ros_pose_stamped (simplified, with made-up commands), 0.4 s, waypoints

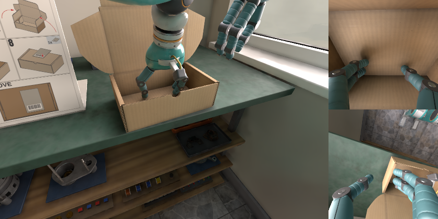R 419 -334 944, 15 5 -99, -27 96 1, 43, tips 0 -31 146, 12 30 147, -12 29 147. L 510 -196 822, 29 -4 -96, 12 99 -1, 75, tips 0 49 146, 12 -39 145, -12 -47 147. Base. Head -27 38. Camera 183 -39 1035, 70 -36 -61, -45 -89 0
right_pose: {position: {x: 0.4190, y: -0.3336, z: 0.9435}, orientation: {x: -0.135, y: 0.988, z: 0.014, w: 0.079}}
right_gripper: {position: 0.0432}
right_thumb: {thumb_x: 0.0000, thumb_y: -0.0307, thumb_z: 0.1458}
right_index: {index_x: 0.0115, index_y: 0.0299, index_z: 0.1465}
right_middle: {middle_x: -0.0115, middle_y: 0.0293, middle_z: 0.1470}
left_pose: {position: {x: 0.5104, y: -0.1963, z: 0.8218}, orientation: {x: 0.059, y: 0.987, z: -0.012, w: 0.148}}
left_gripper: {position: 0.0747}
left_thumb: {thumb_x: 0.0000, thumb_y: 0.0486, thumb_z: 0.1456}
left_index: {index_x: 0.0115, index_y: -0.0394, index_z: 0.1450}
left_middle: {middle_x: -0.0115, middle_y: -0.0470, middle_z: 0.1467}
base: {forward: 0.0000, left: 0.0000, turn_left: 0.000}
head: {pan: -0.471, tilt: 0.664}

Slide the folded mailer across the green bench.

right_pose: {position: {x: 0.4201, y: -0.3337, z: 0.9424}, orientation: {x: -0.135, y: 0.988, z: 0.014, w: 0.078}}
right_thumb: {thumb_x: 0.0000, thumb_y: -0.0308, thumb_z: 0.1457}
right_index: {index_x: 0.0115, index_y: 0.0300, index_z: 0.1465}
right_middle: {middle_x: -0.0115, middle_y: 0.0294, middle_z: 0.1470}
left_pose: {position: {x: 0.5122, y: -0.1966, z: 0.8131}, orientation: {x: 0.058, y: 0.987, z: -0.004, w: 0.152}}
left_gripper: {position: 0.0850}
left_thumb: {thumb_x: 0.0000, thumb_y: 0.0483, thumb_z: 0.1456}
left_index: {index_x: 0.0115, index_y: -0.0604, index_z: 0.1467}
left_middle: {middle_x: -0.0115, middle_y: -0.0474, middle_z: 0.1467}
base: {forward: 0.0001, left: -0.0001, turn_left: 0.000}
